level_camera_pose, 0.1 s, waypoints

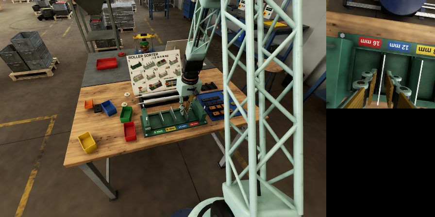R 142 673 651, 0 100 0, -97 0 -26, 20. Base. Head -15 45. Camera 738, 0 71 71, 100 0 0
R536668413500600500403500474020 B500500500 E500500

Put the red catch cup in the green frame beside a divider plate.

B500501500 E496499
